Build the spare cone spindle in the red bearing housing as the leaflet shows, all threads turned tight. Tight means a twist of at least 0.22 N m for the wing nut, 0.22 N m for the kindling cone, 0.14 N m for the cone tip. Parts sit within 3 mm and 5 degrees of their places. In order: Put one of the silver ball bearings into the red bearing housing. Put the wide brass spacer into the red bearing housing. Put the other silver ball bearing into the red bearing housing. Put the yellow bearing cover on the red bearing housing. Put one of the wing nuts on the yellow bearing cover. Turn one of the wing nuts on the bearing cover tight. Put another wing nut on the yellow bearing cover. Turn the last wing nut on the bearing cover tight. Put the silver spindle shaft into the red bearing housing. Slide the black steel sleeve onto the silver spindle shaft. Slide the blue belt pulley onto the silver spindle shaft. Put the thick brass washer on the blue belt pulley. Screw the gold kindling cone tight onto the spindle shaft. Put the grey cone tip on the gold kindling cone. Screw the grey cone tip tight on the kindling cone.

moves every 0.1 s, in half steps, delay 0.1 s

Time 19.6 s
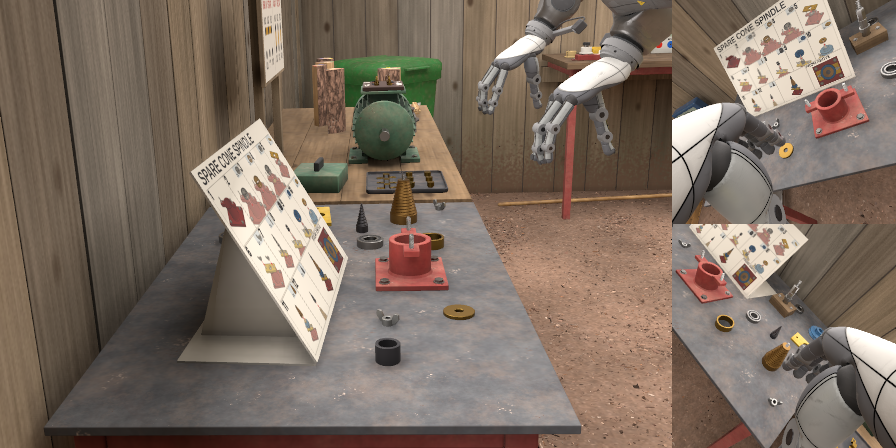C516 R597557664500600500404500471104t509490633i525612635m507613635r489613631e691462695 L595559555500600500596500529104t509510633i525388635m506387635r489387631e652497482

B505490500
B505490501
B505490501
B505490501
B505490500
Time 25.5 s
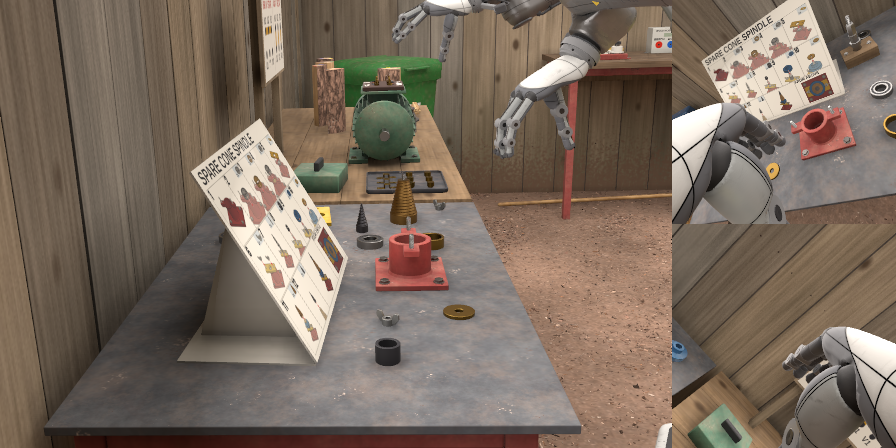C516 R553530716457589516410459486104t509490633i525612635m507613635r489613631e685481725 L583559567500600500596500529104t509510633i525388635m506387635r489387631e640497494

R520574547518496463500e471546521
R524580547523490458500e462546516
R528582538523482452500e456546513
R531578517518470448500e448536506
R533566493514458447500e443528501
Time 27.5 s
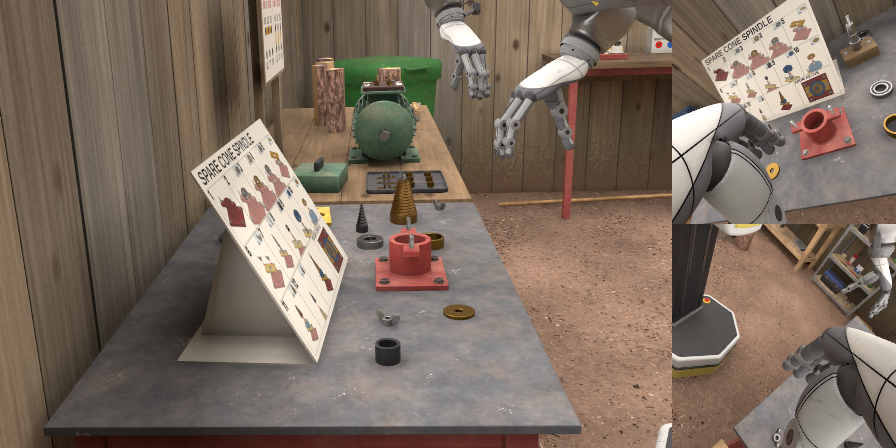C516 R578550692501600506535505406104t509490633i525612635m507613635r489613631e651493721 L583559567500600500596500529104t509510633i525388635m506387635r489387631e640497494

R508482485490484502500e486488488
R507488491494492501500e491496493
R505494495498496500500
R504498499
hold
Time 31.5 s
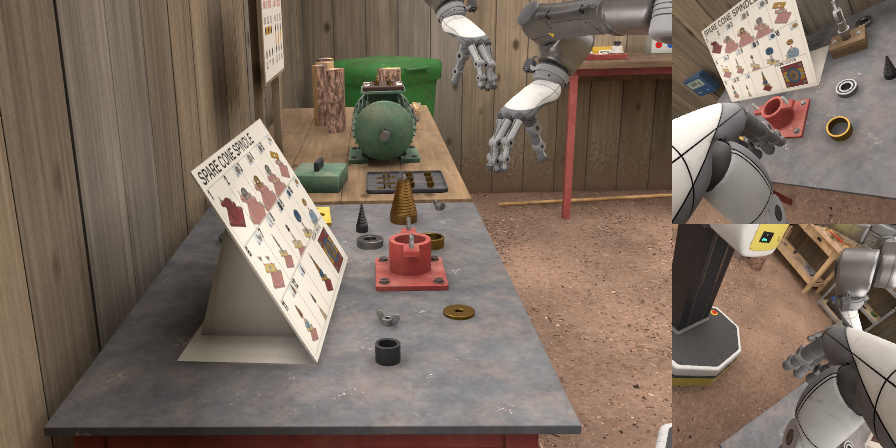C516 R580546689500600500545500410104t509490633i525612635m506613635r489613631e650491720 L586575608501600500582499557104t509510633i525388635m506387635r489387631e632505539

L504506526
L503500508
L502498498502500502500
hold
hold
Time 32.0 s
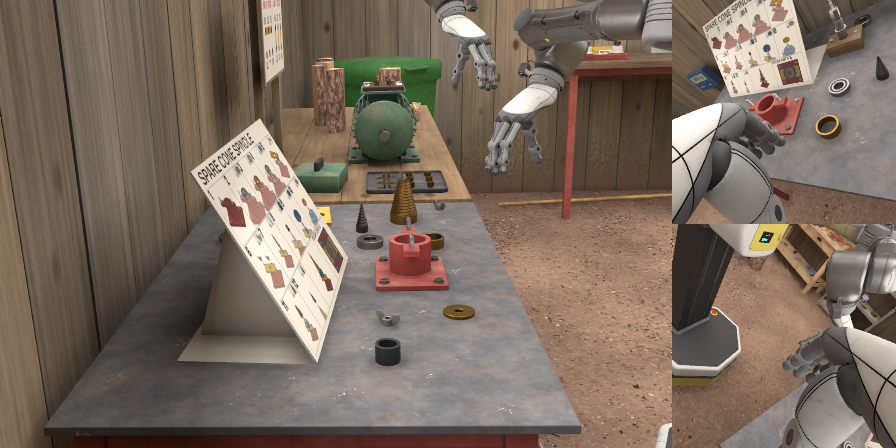C516 R580546689500600500545500410104t509490633i525612635m506613635r489613631e650491720 L586576613500600500580500560104t509510633i525388635m506387635r489387631e632508547

hold
hold
L504496497
L506494497
hold
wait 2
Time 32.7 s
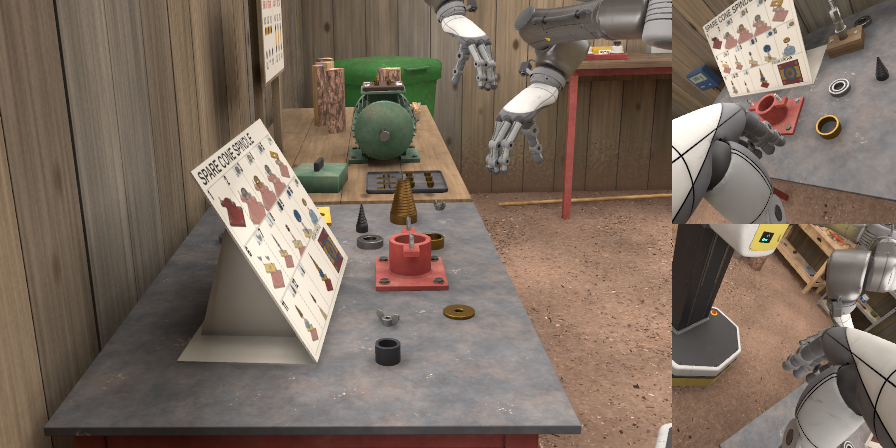C516 R580546689500600500545500410104t509490633i525612635m506613635r489613631e650491720 L586576613500600500580500560104t509510633i525388635m506387635r489387631e632507547

B501503497
B505512488
B511525475
B517538462
B522548452
B526555445
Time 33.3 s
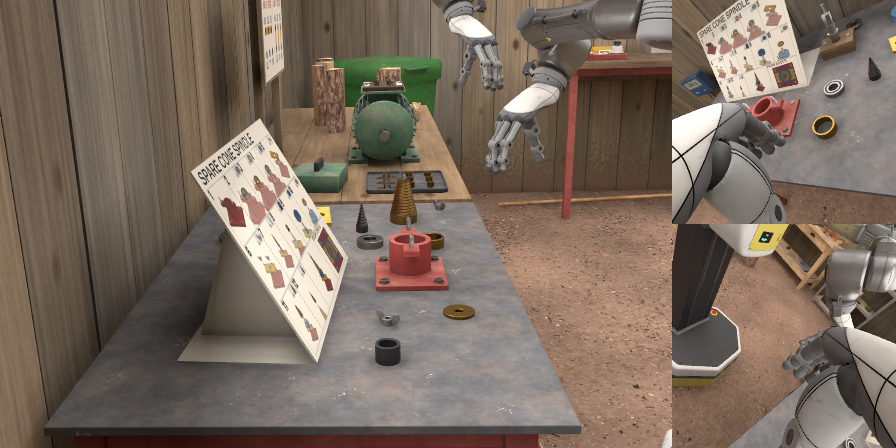C516 R585547690500600499539500408104t509490633i525612635m506613635r489613631e657491715 L587576613500600500584500555104t509510633i525388635m506387635r489387631e628507543

B528558441
B528558441
B526555444
B523548451
B518538461
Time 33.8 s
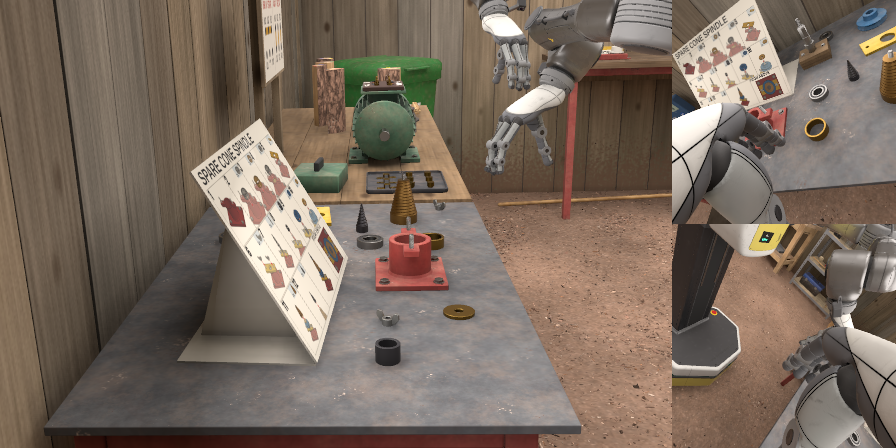C516 R601546685500600500520500402104t509490633i525612635m506613635r489613631e677491696 L588576610500600500593500537104t509510633i525388635m506387635r489387631e615507534

B512527473
B506513486
B505503496
B510499500
B519500500
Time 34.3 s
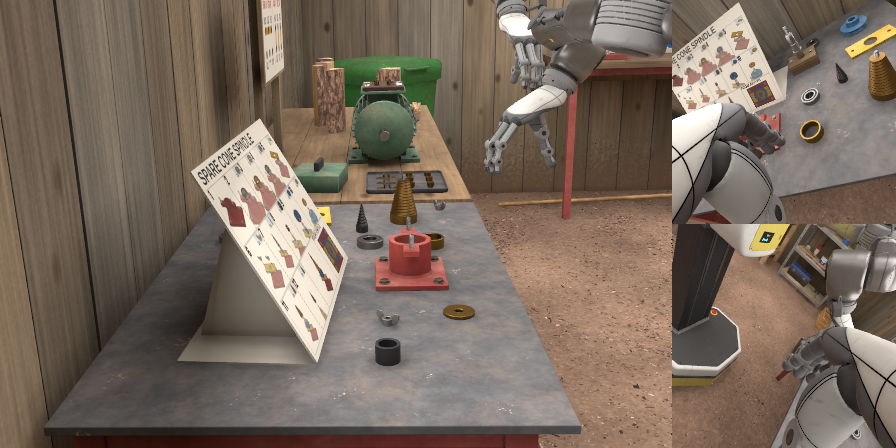C516 R607546683500600500511500401104t509490633i525612635m506613635r489613631e683491688 L588576609500600500596500529104t509510633i525388635m506387635r489387631e607507531

B529501500
B538502500
B545502500
B551501499
B555501499
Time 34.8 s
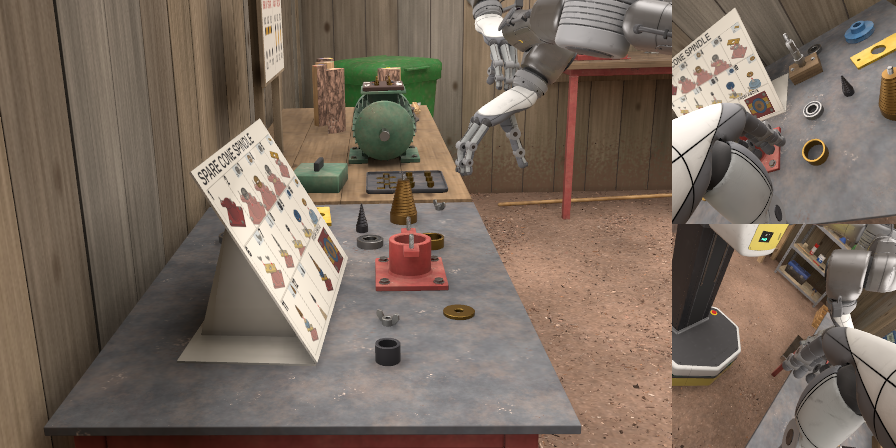C516 R592546683500600500511500401104t509490633i525612635m506613635r489613631e668491688 L572576609500600500596500529104t509510633i525388635m506387635r489387631e593508531

B557501499
B558501499
B559501499
B557502500
B553502500
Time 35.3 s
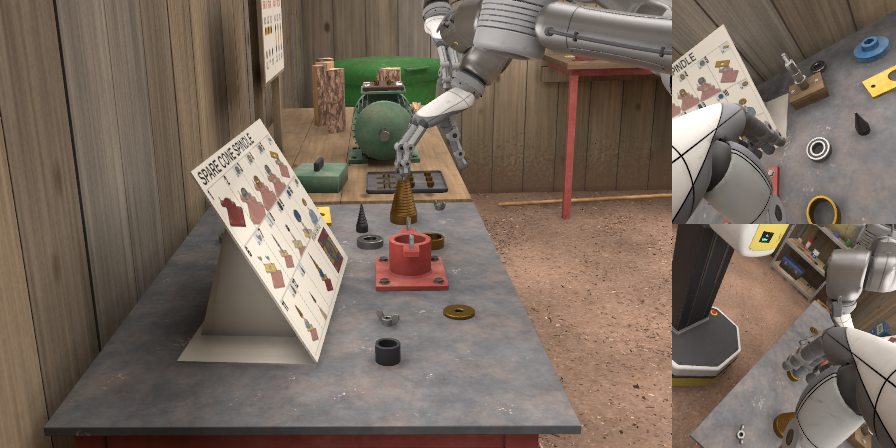C516 R561546685500600500511500401104t509490633i525612635m506613635r489613631e634491689 L540576611500600500596500528104t509510633i525388635m506387635r489387631e558507533

B548501499
B541501499
B534501500
B525501500
B517500500
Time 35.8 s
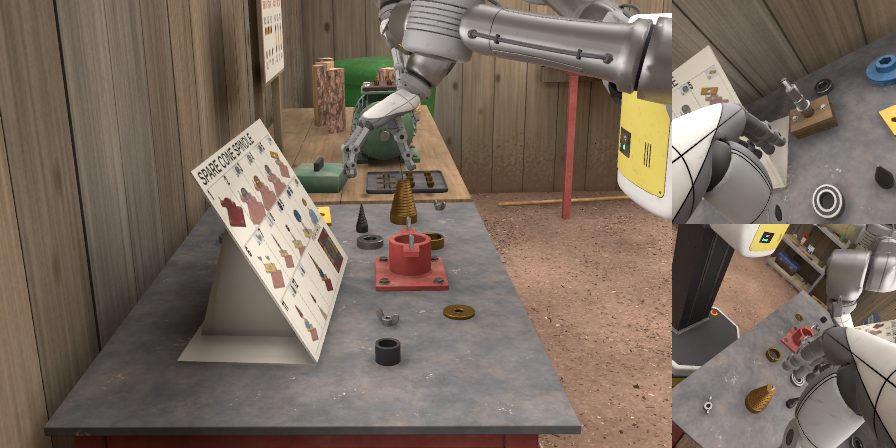C516 R540547685500600500511500401104t509490633i525612635m506613635r489613631e618491690 L520576612500600500596500528104t509510633i525388635m506387635r489387631e540507533

hold
hold
hold
hold
hold
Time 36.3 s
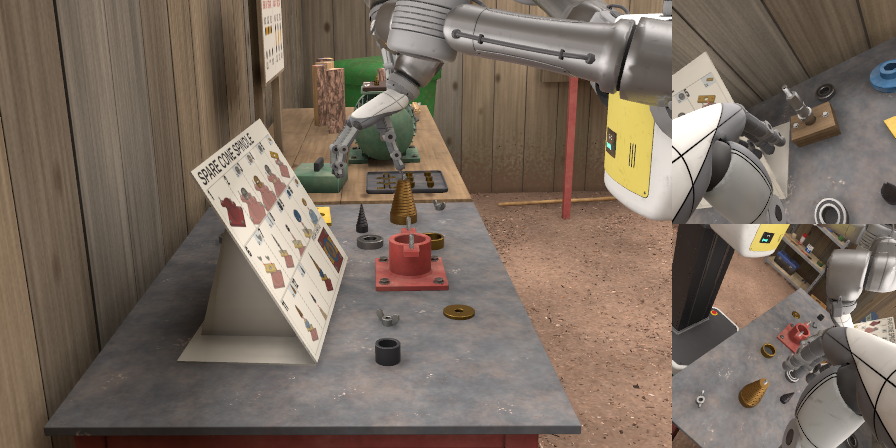C516 R537546686500600500511500401104t509490633i525612635m506613635r489613631e613491690 L517576612500600500596500528104t509510633i525388635m506387635r489387631e536507533

hold
hold
hold
hold
hold
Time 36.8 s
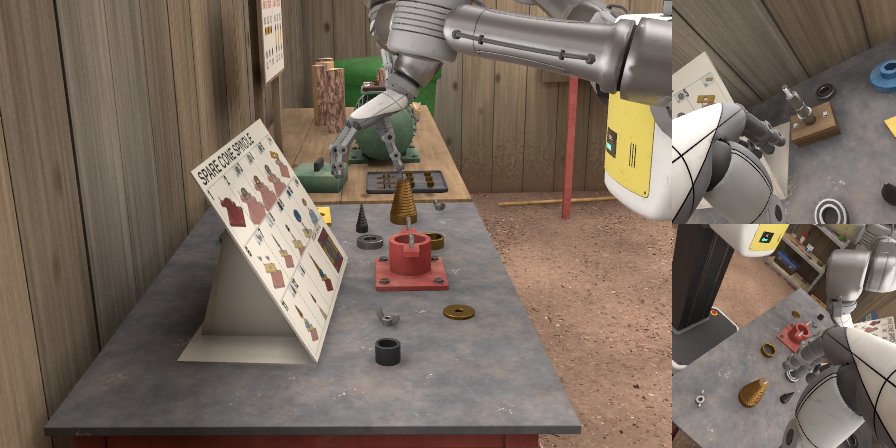C516 R536546685500600500511500401104t509490633i525612635m506613635r489613631e613491690 L516576612500600500596500528104t509510633i525388635m506387635r489387631e536507533

hold
hold
Lr500509501
Lr499540495
Li501500500r500566467
Lr500557446
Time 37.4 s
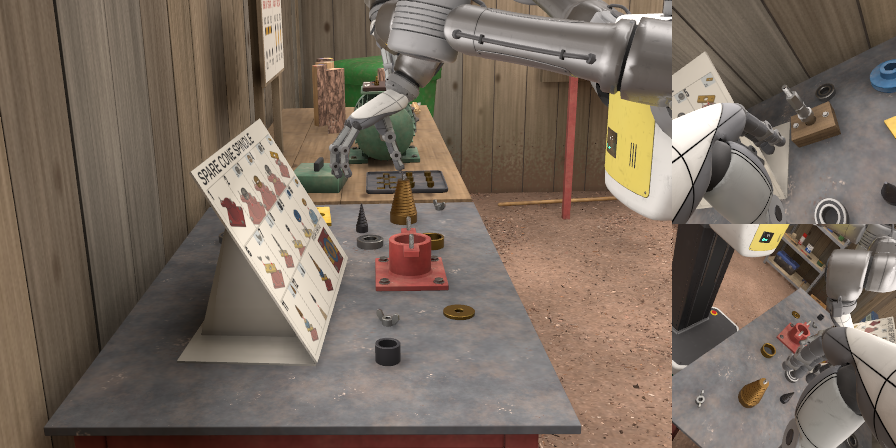C516 R536546685500600500511500401104t509490633i525612635m506613635r489613631e613491690 L516576612500600500596500528104t509510633i525388635m506387635r488413630e536507533

Lr502528451
Lr501506474
Lr501500490
Lr500500494
L503512495t501495501i500504501m500503500r500499496
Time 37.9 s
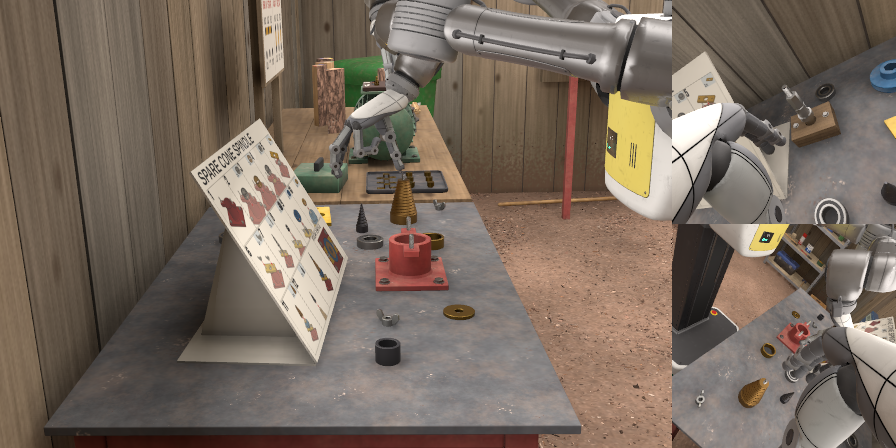C516 R536546685500600500511500401104t509490633i525612635m506613635r489613631e613491690 L516576612500600500596500528104t509510633i526388635m506387635r489457574e536507533

L503536493t501491501i500508501m500507500
L503562491500498500500t502489500i500510500m500510500e501526508
L502578489t502490500i500510500m500511500e499540508
L504576489t502491500i500509500m500511500e499542506
L505558491t501495500i500510500m500511500e499540506
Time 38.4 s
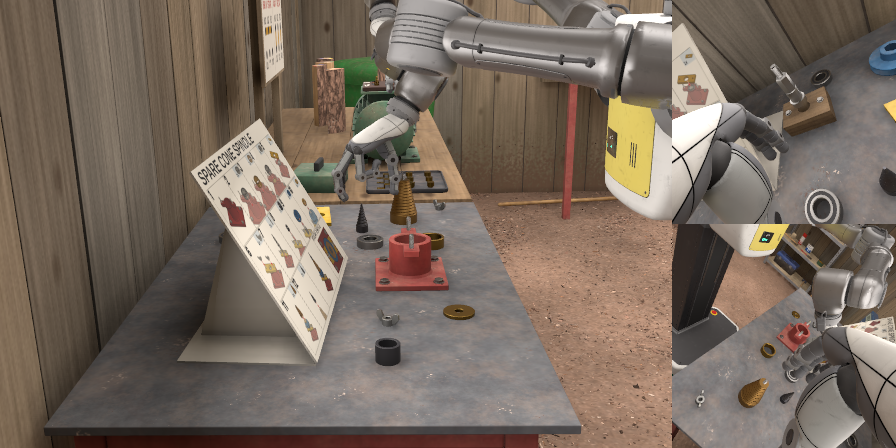C516 R536546686500600500511500401104t509490633i525612635m506613635r489613631e613491690 L516589610500600500596500529081t511497634i526400636m506399635r489456571e536512534

L503534493t501495500i500508500m500505500
L502514498t501496500i500503500m500505500
L502502498t501496500i500502500
Lt500494500i500502500m500504500
Lt501479498i499511499m500510498r500500498
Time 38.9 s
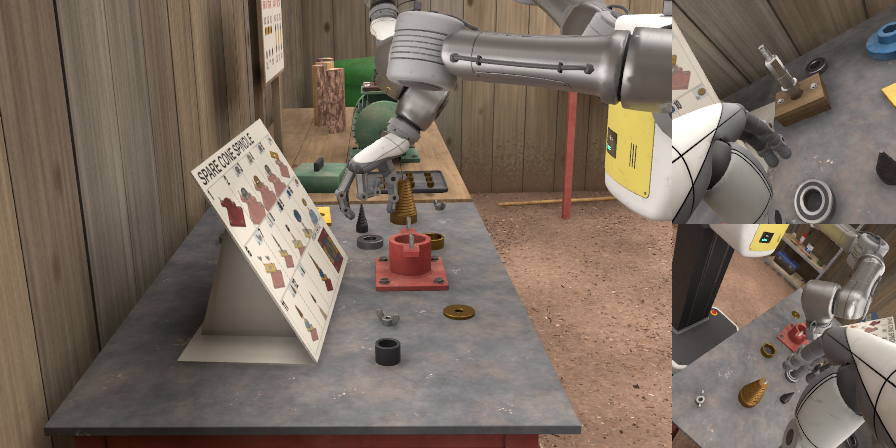C516 R536546685500600500511500401104t509490633i525612635m506613635r489613631e613491690 L516596610500600500596500529065t512490634i526409636m506409635r489456571e535518534

L502508498t500499500i500500499m500501500r500500501
L502530498t499504500i500498500r500500501
L502550498r500500501
L502562498
Re490498500 L502558498e506548509
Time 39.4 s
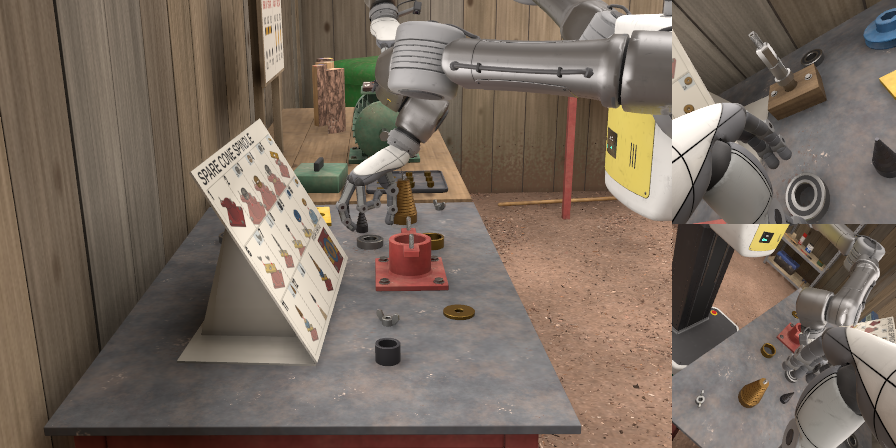C516 R536546685500600500511500401104t509490633i525612635m506613635r489613631e613491690 L516603609500600500596500529061t512487634i525410636m506411635r489456572e536521535

L502546498e502552502
L502528498e503546504
hold
L504506497m501499500
hold
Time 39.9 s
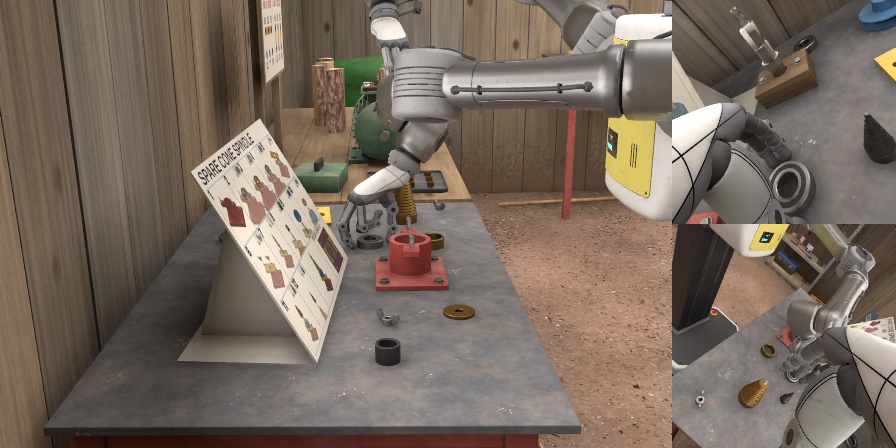C516 R537546685500600500511500401104t509490633i525612635m506613635r489613631e613491690 L516611609500600500596500529061t512488634i526410636m506411635r489456571e536530536

Lt500501500m501499500
L502502498t501496500i500503500m500503500
L502494498t501495500i500505500m500505500
L502490498
Lt501496500i500505500m500504500
Lt501496500i500505500m500504500
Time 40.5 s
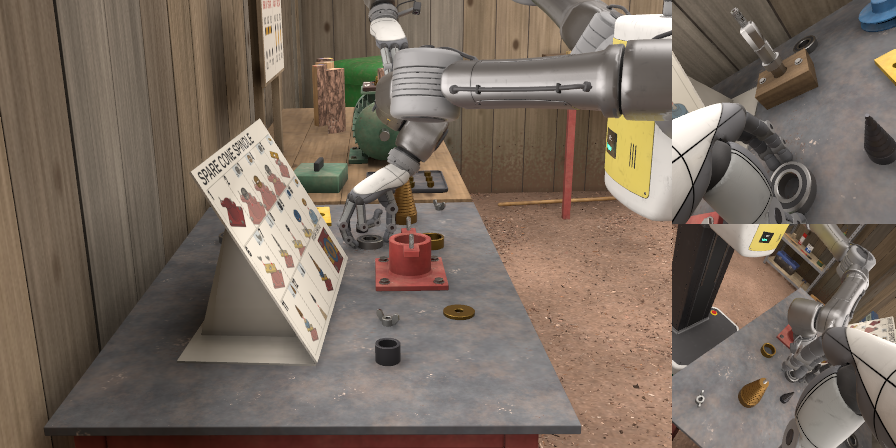C516 R536547686500600500511500401104t509490633i525612635m506613635r489613631e613491690 L516610609500600500596500529052t513483634i526415636m507415635r489456571e536529535

Li500505500m500504500
Lt501496500i500505500m500504500
Lt500501500i500501500m500499500
Lt501490499i499505499m500504499r500500499
Lt502478496i499510498m499509498r500500497
Lt503470493i499514497m499513496
Lt502472493r500500497
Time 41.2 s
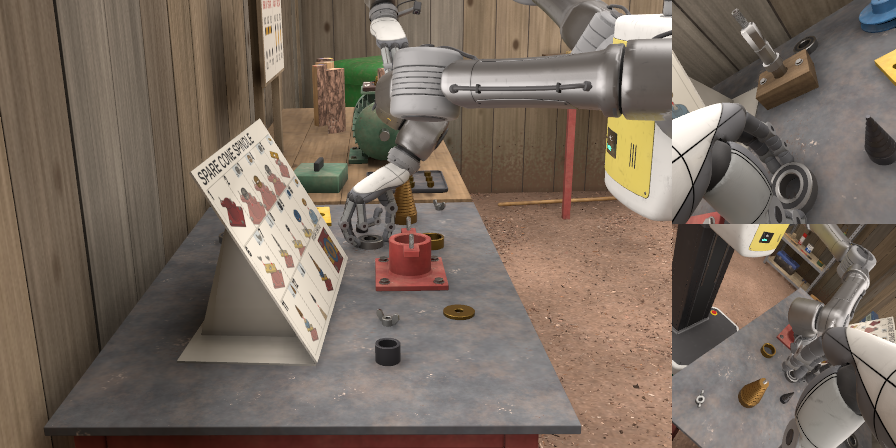C516 R536546685500600500511500401104t509490633i525612635m506613635r489613631e613491690 L516610609500600500596500529045t514480634i526419635m507419635r489456569e536529535

L502494498t502471493i498516497m500514497r500500497
L502486498t502472493r500500497
L502468498t502471493r500500497
L502442498t502471493m500513496r500499497
L502408498t502471493r500499497
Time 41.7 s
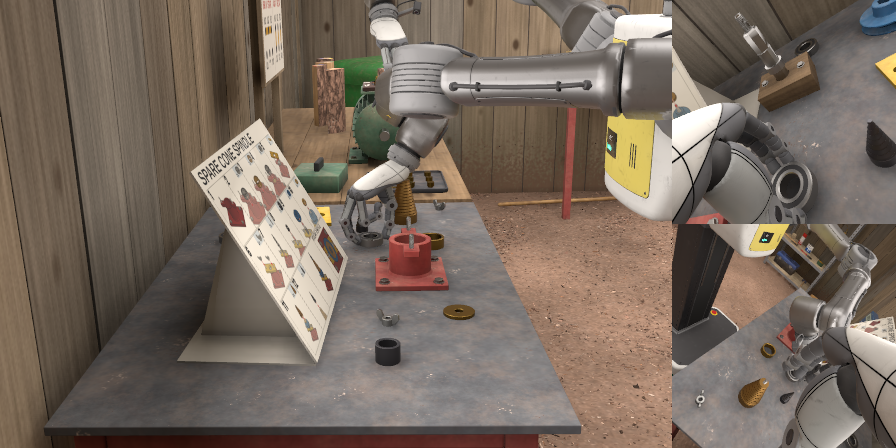C516 R536546685500600500511500401104t509490633i525612635m506613635r489613631e613491690 L516606609500600500596500529044t514480634i526420636m507420635r489456565e535526534

L502376498t502471493r500499497
L509372478500492500500t502471493r500499497e500408486
L522396446500480500500t502471493e495416470
L533432407500468500500t502471493r500499499e486436454
L543470377500460500500t502471493r500499499e487438445
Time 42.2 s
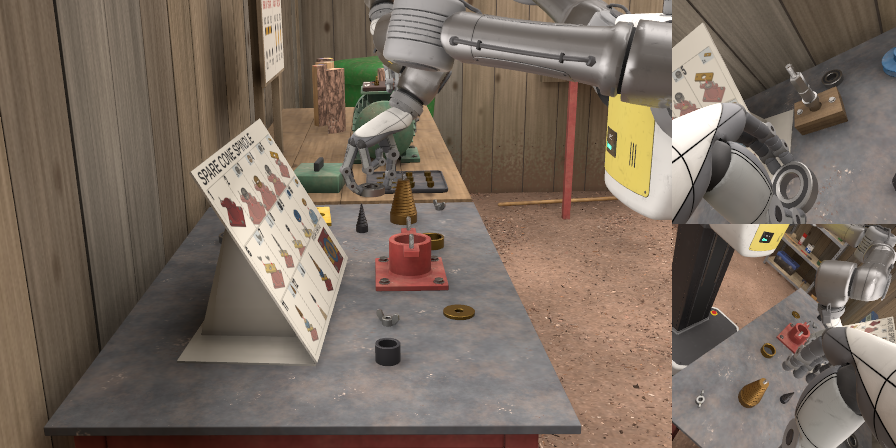C516 R536546686500600500511500401104t509490633i525612635m506613635r489613631e613491690 L518581605500600501594500535044t514480634i526420636m507420635r489455561e534508530

L546492363498454498500t502471493e491436443
L547500356498450498500t502471493e495438444
L542514374498456498500t502471493e492466451
L533540403498466498500t502471492
L523558442497478496500t502471493
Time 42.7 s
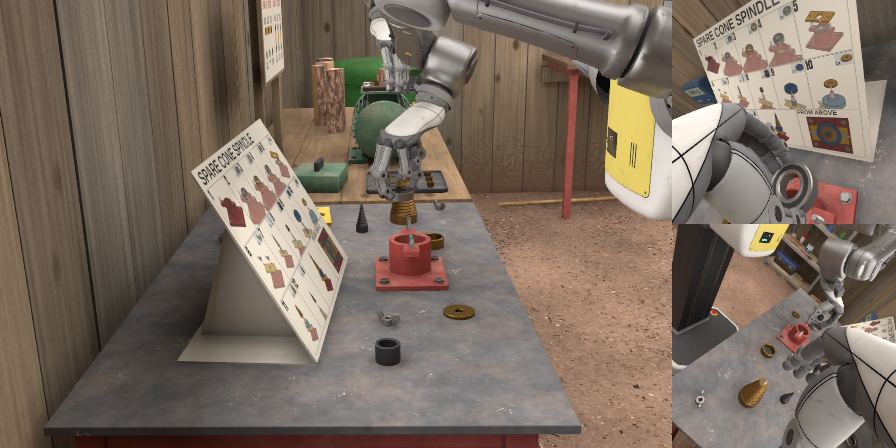C516 R536546685500600500511500401104t509490633i525612635m506613635r489613631e613491690 L529578573498600502575500567044t514480634i526420636m507420635r489454560e531493514

L510560472t502471493
L505542491t502471493
L504520497t502471492
Lt502471492
Lt502471492
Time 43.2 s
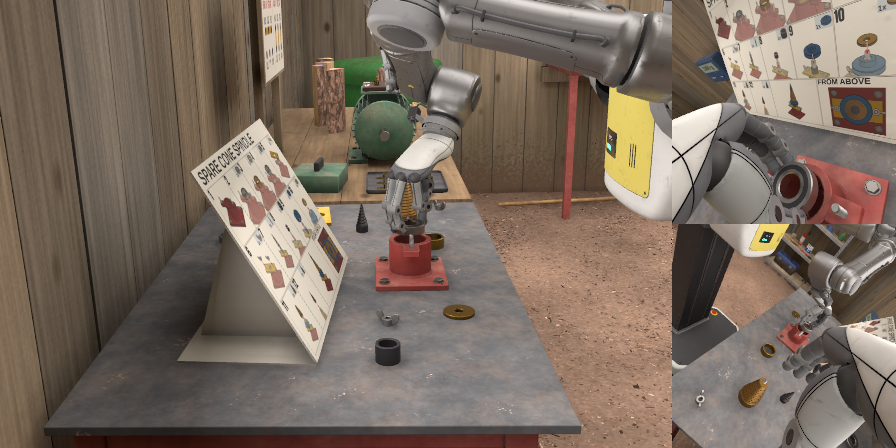C516 R536547686500600500511500401104t509490633i525612635m506613635r489613631e613491690 L532590566500600500568500573044t514480634i526420636m507420635r489454560e529500513

Lt502471493
L500500498t501471493
L502506498t501471493
L502510498t501471493
L504510497t501471493i499515497
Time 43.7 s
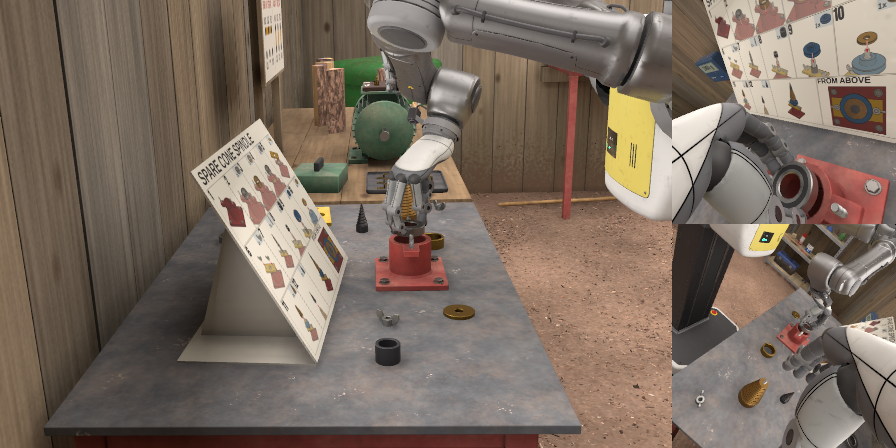C516 R536546685500600500511500401104t509490633i525612635m506613635r489613631e613491690 L532591566500600500568500573044t514480634i526420636m507420635r489454560e529501513

L502508498t501471492
L502508498t501471492
L502508498t501471493
L502506498t501471493
L502502498t501471493
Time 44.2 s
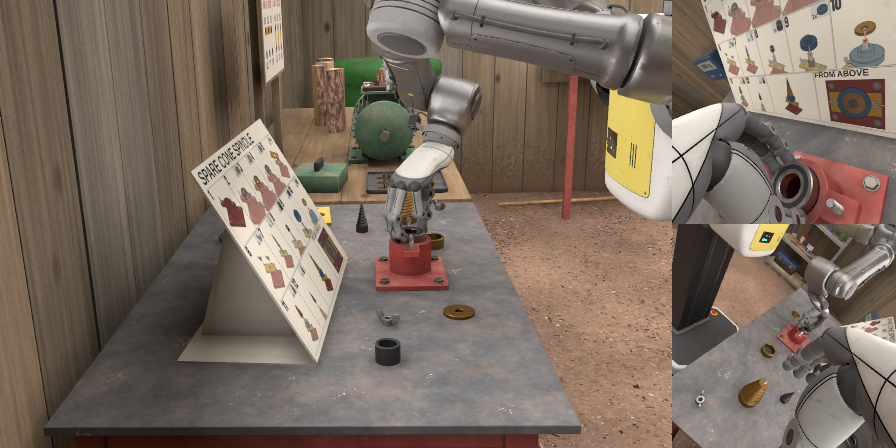C516 R536546685500600500511500401104t509490633i525612635m506613635r489613631e613491690 L532594566500600500568500573044t514480634i526420636m507420635r489454560e528503514

L502502498500500500500t501471492
Lt501471492
Lt501471492
Lt501479495i498511498m499509497
L502500498t500494499i500503499m500503499
L502498498500500500500t500501500i500499500m500499500
hold
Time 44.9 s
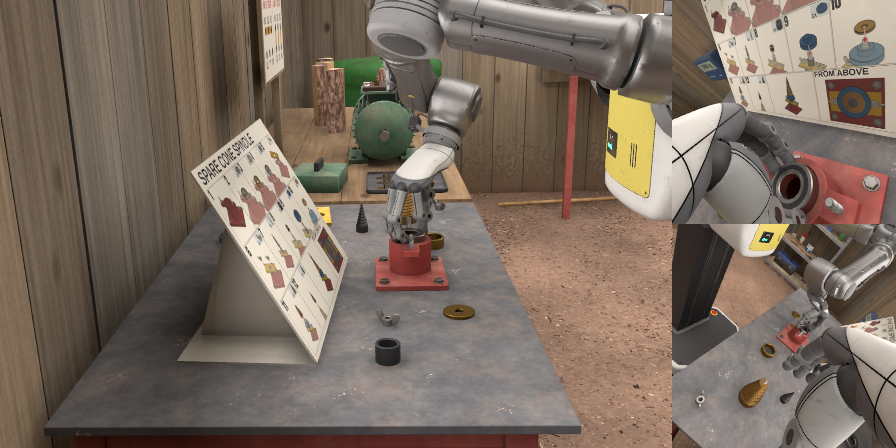C516 R536547685500600500511500401104t509490633i525612635m506613635r489613631e613491690 L532594566500600500568500573045t513481634i526420635m507420635r489454560e528503514

L502496498i500499500m500499500
L502494498t500499500i500499500m500499500
L502488498t500503500i500496500m500496500r500501503
L502476498t499504500i499496500m500496500r500502506
L502468498t500503500r500503507
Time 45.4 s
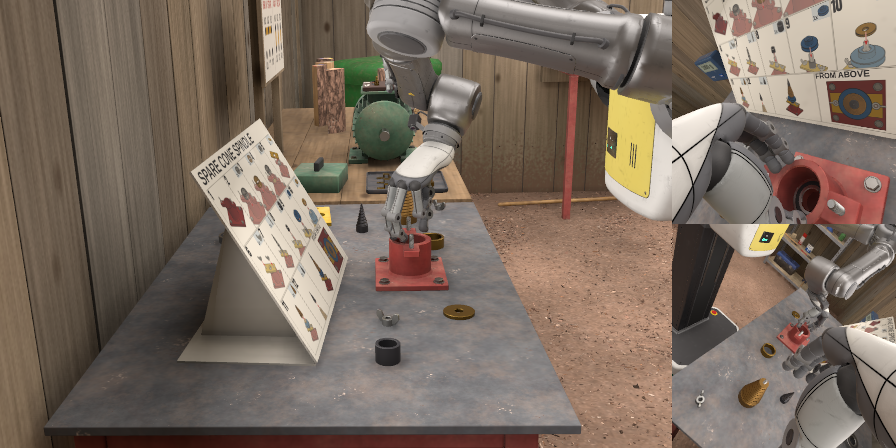C516 R536546685500600500511500401104t509490633i525612635m506613635r489613631e613491690 L532592566500600500568500573052t513483634i526416635m507416635r489455563e529501513

L502476498t500501500r500502507
Lr500501505
Lr500500504
hold
hold
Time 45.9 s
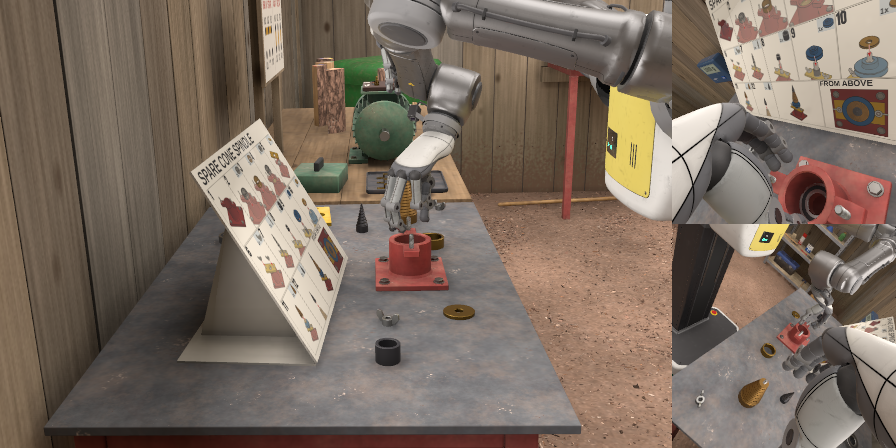C516 R536546685500600500511500401104t509490633i525612635m506613635r489613631e613491690 L532589566500600500568500574054t513485634i526415635m507415635r489457571e529499513

L504494497m500499500
L504470499t499503500i500496500m500496500
L506446509500506500500t499504500i500495500m500495500
L518446550500526500500i500496500
L535464590500546500500
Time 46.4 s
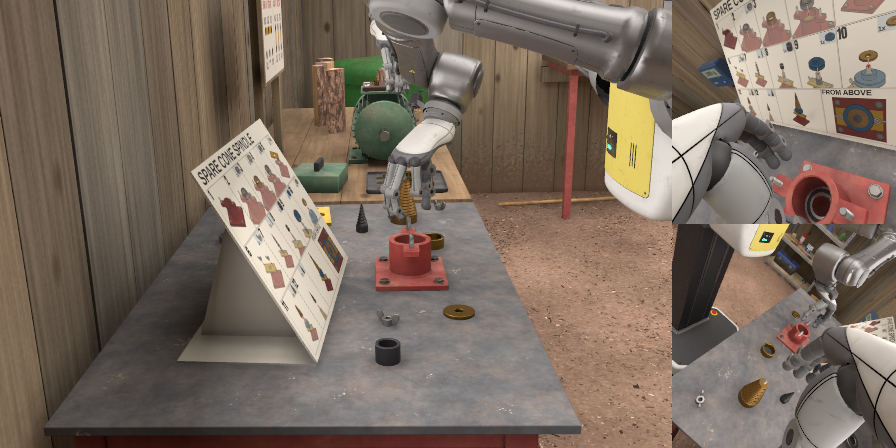C516 R536546685500600500511500401104t509490633i525612635m506613635r489613631e613491690 L532582567500600500570500571060t512487634i526411635m507411635r489457571e530496512

L546482618500558500500
L547494624502562500500
L547502624502564500500
L543512615502562500500e520542562
L531542580502544502500e501578542
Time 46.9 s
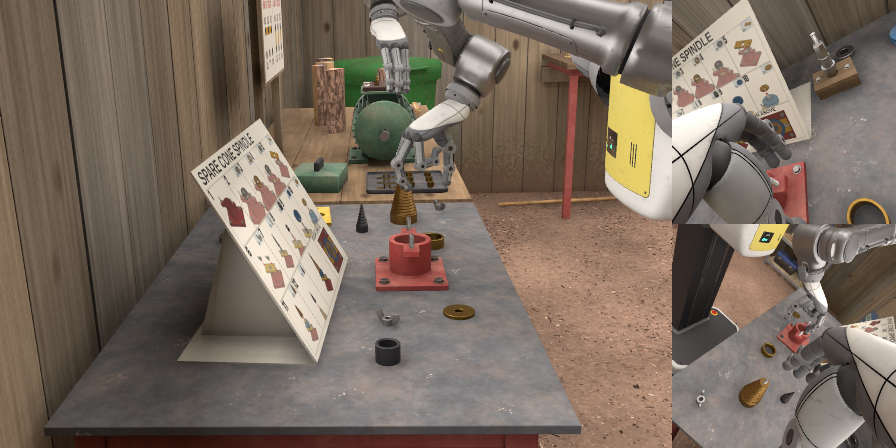C516 R536547686500600500511500401104t509490633i525612635m506613635r489613631e613491690 L543579597500600499596500527062t512488634i526410635m507410635r489457571e538493530

L517572540504522501500e490592526
L506574511e492572515
L502556502502502500500e493558507
L502530498e494538501
Le496520499
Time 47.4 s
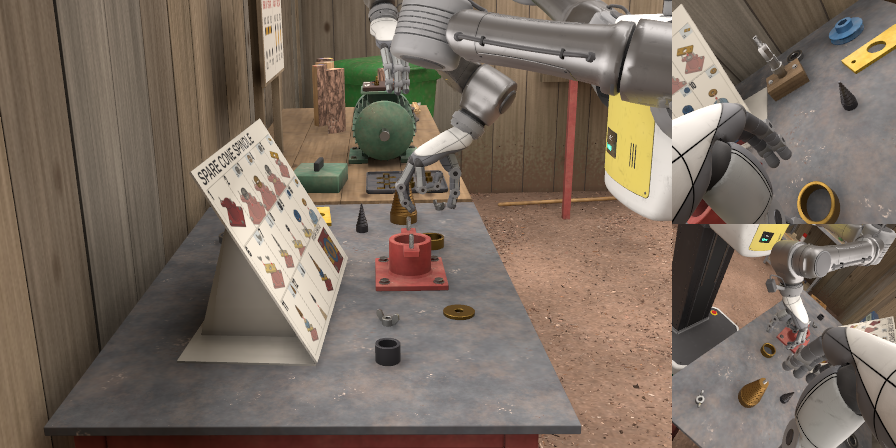C516 R536546685500600500511500401104t509490633i525612635m506613635r489613631e613491690 L545594606500600499599500513062t512488634i526410635m507410635r489457571e538510536

hold
hold
L502518498
L504538497
L504554499
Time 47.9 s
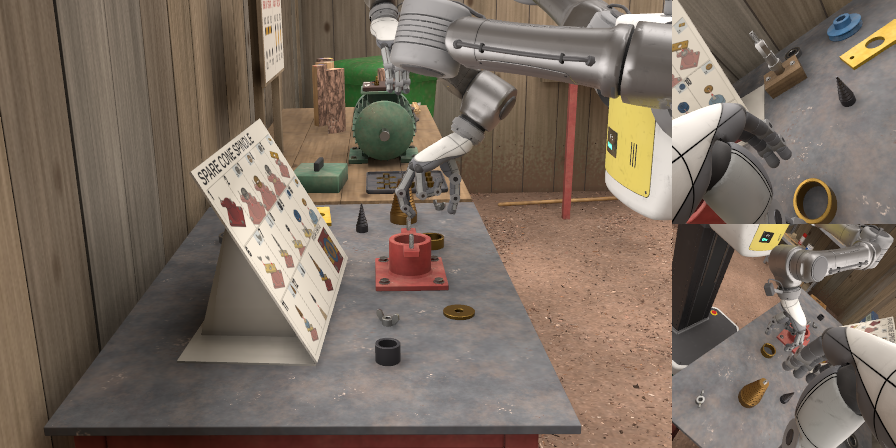C516 R536546685500600500511500401104t509490633i525612635m506613635r489613631e613491690 L546598606500600500599500512062t512488634i526410635m507410635r489457571e537514537

L502556500e501552508
Re494500499 L502548498e496558501
L501534496e493548497
L502516498e498524500
Le500512502
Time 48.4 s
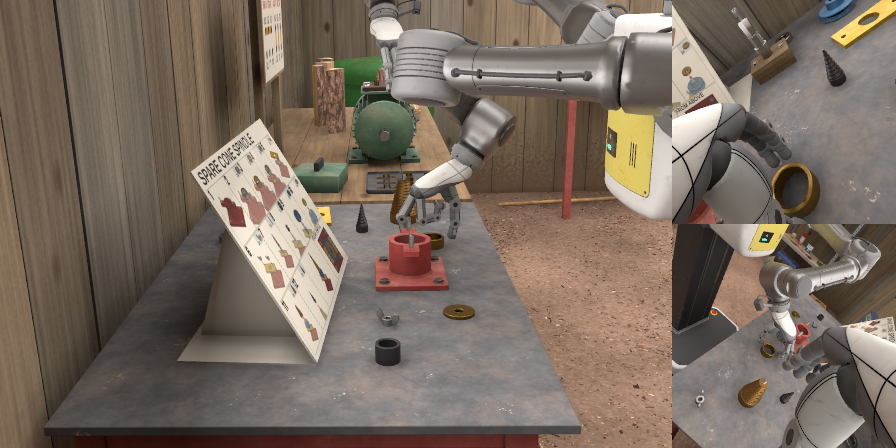C516 R536546685500600500511500401104t509490633i525612635m506613635r489613631e613491690 L546609606500600500599500512062t512488634i526410635m507410635r489457571e537525537

hold
hold
Lt500497500i500502500m500502500
Lt501494500i500505500m500505500
hold
Lt501495500i500505500m500505500
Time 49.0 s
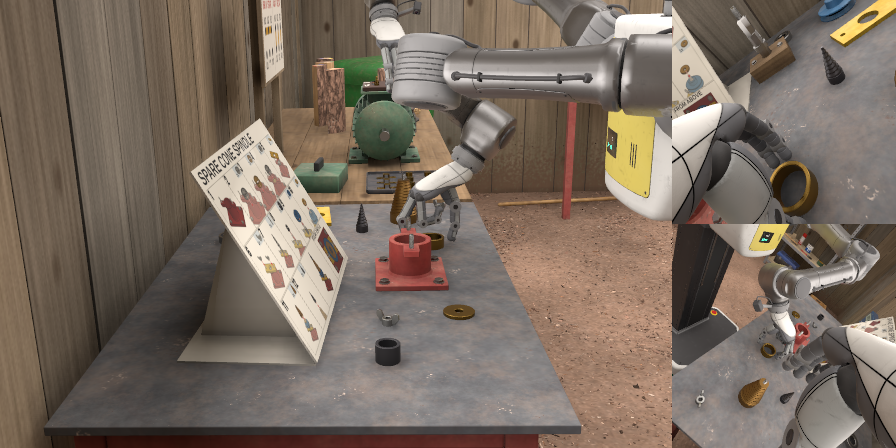C516 R536546685500600500511500401104t509490633i525612635m506613635r489613631e613491690 L546609606500600500599500512056t513485634i526413635m507413635r489457571e537525537

Lt501496500i500505500m500505500
Li500505500m500505500
Lt501497500i500505500m500505500
Lt500499500i500501500m499500500
Lt501487498i499505499m499505499r500500499
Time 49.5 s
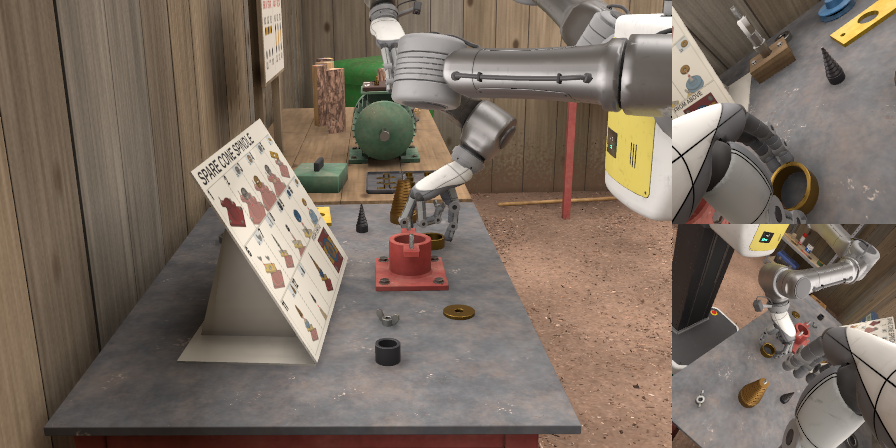C516 R536546685500600500511500401104t509490633i525612635m506613635r489613631e613491690 L546609606500600500599500512047t513482634i526419636m507419635r489457571e537525537

Lt502475495i499510498m499510497r500500497
Lt503468492i498515497m500514496
L500492498t502470492r500500497
L500480498t503469491i498518496m500516495r500500497
L502456498t502469491r500500497
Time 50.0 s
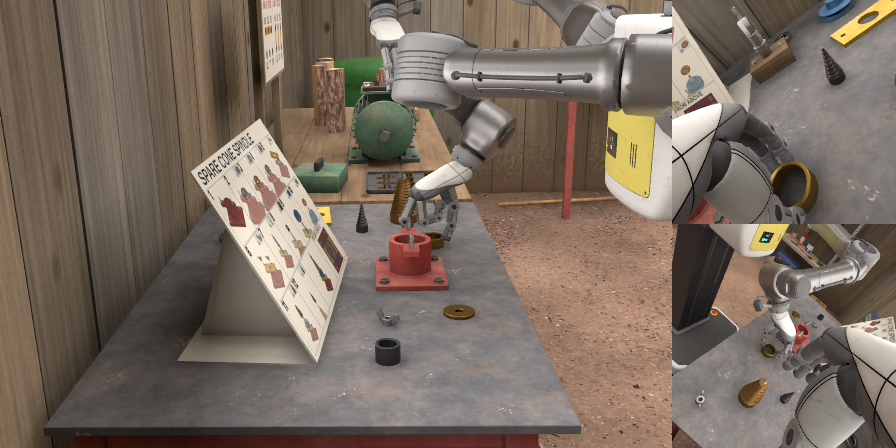C516 R536546685500600500511500401104t509490633i525612635m506613635r489613631e613491690 L545608606500600500599500513043t514478634i526419635m507419635r489457567e537524537

L502430498t502469491r500500497
L502396498t502469491r500499497e503418493
L501376494500498500500t502469491r500499497e513382494
L491380469500486500500t502469491r500499497e511384482
L480404440500470500500t502469491r500499498e496420460
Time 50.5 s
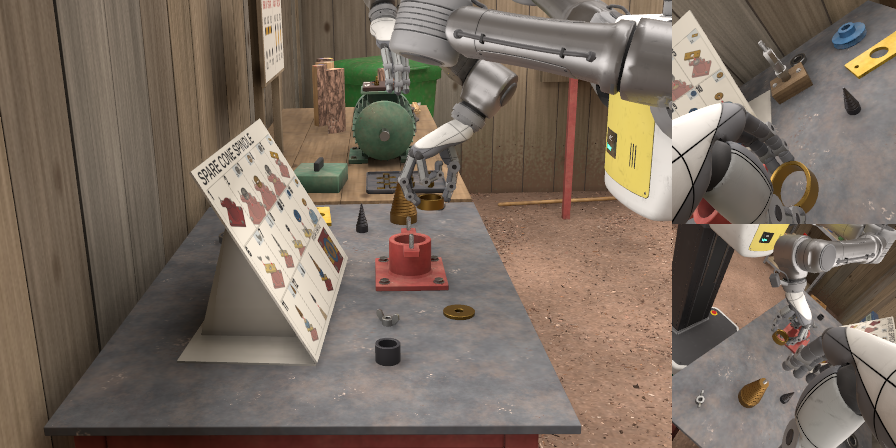C516 R536546685500600500511500401104t509490633i525612635m506613635r489613631e613491690 L545586605500600500599500514043t514478634i526419635m507419635r489456563e537508535

L466446404500452500500t502469491r500499498e487442447
L458480379500440500500t502469491r500499499e480462438
L454496368498434500500t502469491r500498499e481462432
L454504370498434498500t502469491e480474430
L465526396498446500500t502469491
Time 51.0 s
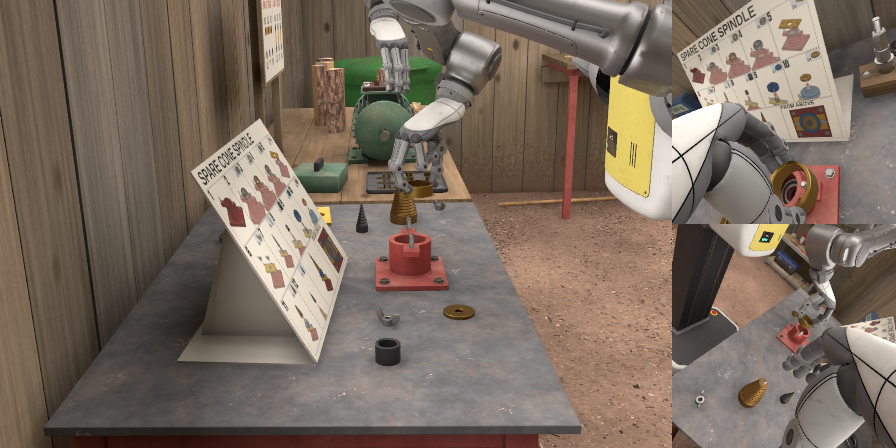C516 R536547685500600500511500401104t509490633i525612635m506613635r489613631e613491690 L535577576500600501579500561043t514478634i526419635m507419635r489453560e533491517

L476552429498464500500t502469491
L490560461498482500500t502469491
L495550485t501469491
L502528498498498500500t501469491
L504510497t501469491
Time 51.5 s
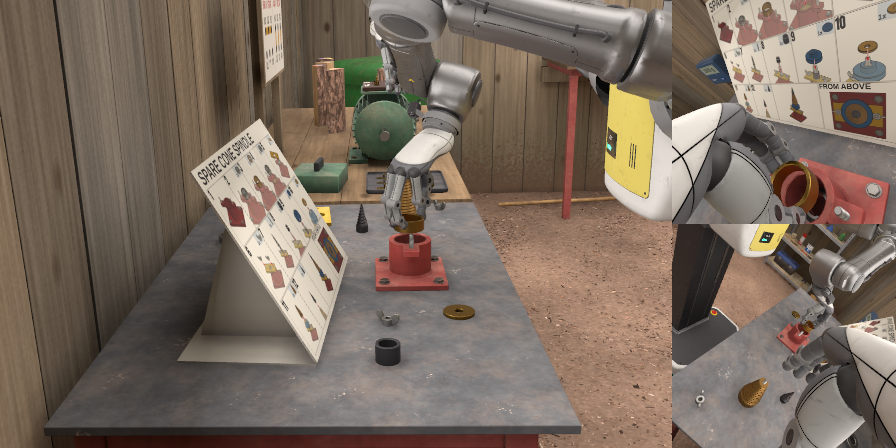C516 R536547686500600500511500401104t509490633i525612635m506613635r489613631e613491690 L531589566500600500568500573043t514478634i526419635m507419635r489453560e530497513

Lt501469491
Lt501469491
Lt501469491
L502502500t501469491
L502508500t501469491
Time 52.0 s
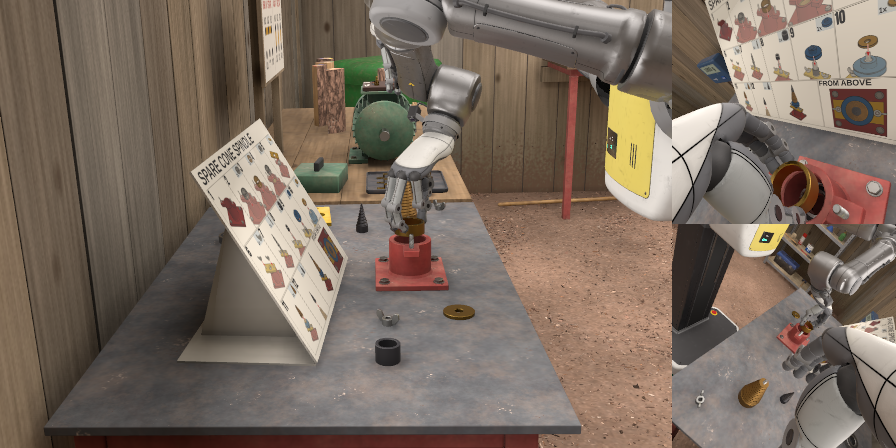C516 R536546685500600500511500401104t509490633i525612635m506613635r489613631e613491690 L532589566500600500568501573043t514478634i526419635m507419635r489453560e530498514

L504510499t501469491
L504510497t501469491
L502508498t501469491
L502510498t501469491
L502510498t501469491
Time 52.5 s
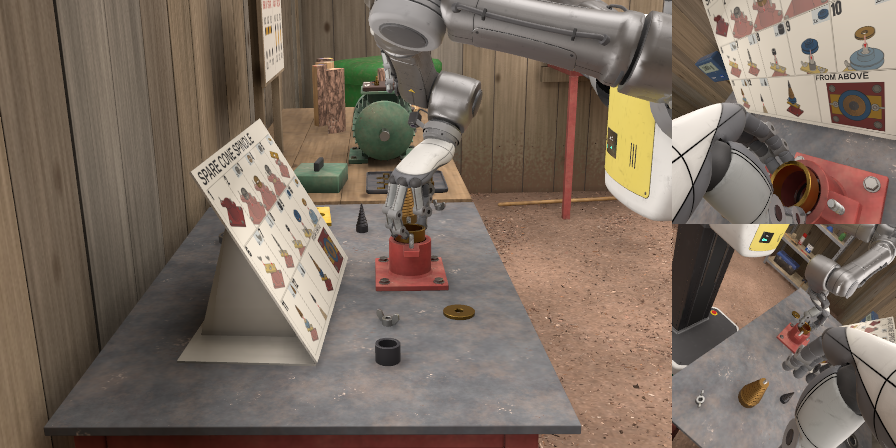C516 R536546685500600500511500401104t509490633i525612635m506613635r489613631e613491690 L532592566500600500568500573043t514478634i526419635m507419635r489453560e529500515

L502510498t501469491
L502506498t501469491
Lt500469491
L502498498t500469491
Lt500469491m500516495
Lt500469491
Lt500469491
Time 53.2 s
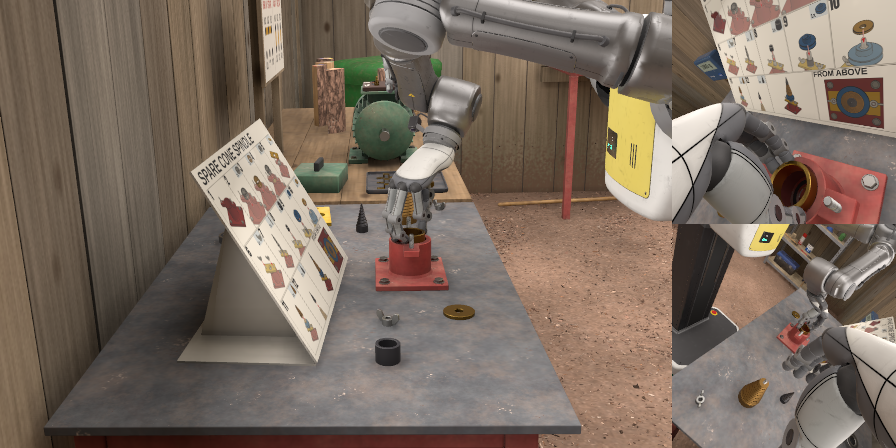C516 R536547685500600500511500401104t509490633i525612635m506613635r489613631e613491690 L532594566500600500568500573043t514478634i526419635m507419635r489453560e529501515

Lt500469491
Lt500469491
Lt500481496i499511499m500510498
Lt500497500i500502500m500502500
Lt500501500i500499500m500499500
hold
Lt500500499i500499500m500499500
Li500499500m500499500
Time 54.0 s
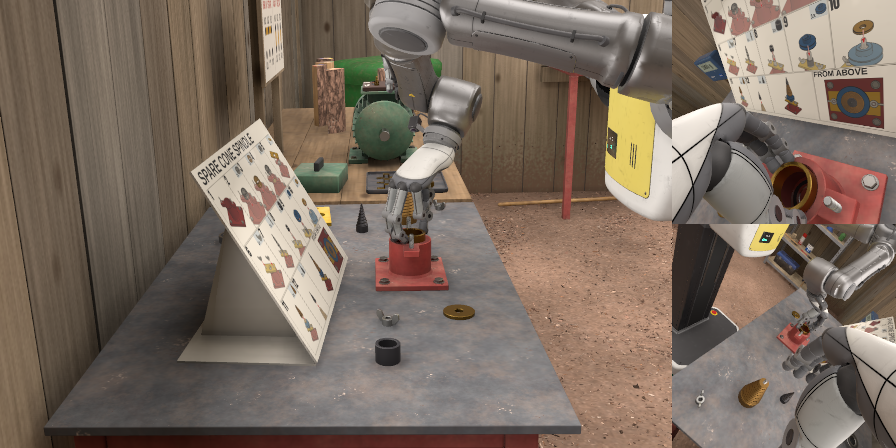C516 R536546685500600500511500401104t509490633i525612635m506613635r489613631e613491690 L532594566500600500568501573047t513481634i526417636m507418635r489453560e529501515

Lt499503500i500496500m500496500
Lt499505500m500495500r500502504
Lt499504500i499498500m500497500r500501505
Lt500502500r500501506
Lr500501506
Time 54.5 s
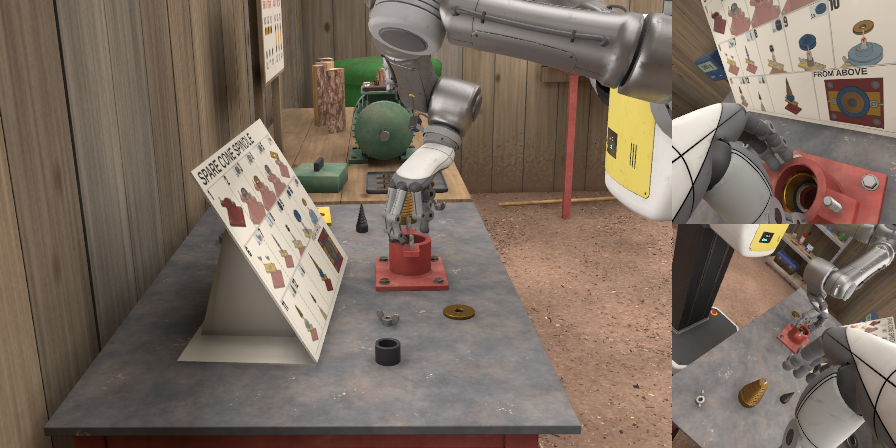C516 R536546685500600500511500401104t509490633i525612635m506613635r489613631e613491690 L532594566500600500568501573055t513484634i526414636m507414635r489454564e529501515

Lr500501505
L502496498t500499500r500502504
L502494498
L502486498
L502474498r500500501
